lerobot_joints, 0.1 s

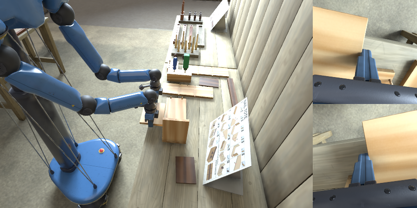R joints -30 31 58 -1 -90 29, 544 42 63, 0 -3 -100, -2 100 -3, 0. L joints 3 17 81 -2 -98 -1, 539 244 66, 0 3 -100, -3 100 3, 0. Torso joints 717. Base. Camera 712 -723 993, -12 71 -69, 99 17 -1
{"right_j1.pos": -29.6, "right_j2.pos": 31.0, "right_j3.pos": 58.1, "right_j4.pos": -1.4, "right_j5.pos": -90.1, "right_j6.pos": 28.5, "right_grip.pos": 0, "left_j1.pos": 2.6, "left_j2.pos": 16.9, "left_j3.pos": 80.6, "left_j4.pos": -1.8, "left_j5.pos": -97.7, "left_j6.pos": -0.9, "left_grip.pos": 0, "t1.pos": 716.5, "forward.pos": 0.0, "left.pos": 0.0, "turn_left.pos": 0.0}

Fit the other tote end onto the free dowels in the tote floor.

{"right_j1.pos": -30.0, "right_j2.pos": 31.0, "right_j3.pos": 58.7, "right_j4.pos": -0.1, "right_j5.pos": -89.7, "right_j6.pos": 28.6, "right_grip.pos": 1, "left_j1.pos": 2.3, "left_j2.pos": 16.7, "left_j3.pos": 81.1, "left_j4.pos": -0.3, "left_j5.pos": -97.8, "left_j6.pos": -0.6, "left_grip.pos": 0, "t1.pos": 716.6, "forward.pos": 0.1, "left.pos": 0.1, "turn_left.pos": 0.0}
